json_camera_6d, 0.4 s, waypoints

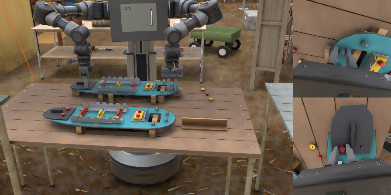R -335 -72 1812, 3 91 41, -3 -41 91, 24. L 138 -51 1745, 3 91 41, -99 -4 15, 25. Base. Camera 734, -3 -91 -41
{"right": {"position": [-0.335, -0.072, 1.812], "rotation": [-0.999, 0.037, -0.012, -0.026, -0.409, 0.912], "gripper": 0.024}, "left": {"position": [0.138, -0.051, 1.745], "rotation": [-0.153, 0.409, -0.900, -0.988, -0.036, 0.151], "gripper": 0.025}, "base": [0.000, 0.000, 0.000]}

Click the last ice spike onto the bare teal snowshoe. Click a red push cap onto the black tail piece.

{"right": {"position": [-0.336, -0.085, 1.806], "rotation": [-0.999, 0.036, -0.012, -0.025, -0.407, 0.913], "gripper": 0.024}, "left": {"position": [0.137, -0.069, 1.737], "rotation": [-0.153, 0.408, -0.900, -0.988, -0.036, 0.151], "gripper": 0.025}, "base": [0.000, 0.000, 0.000]}
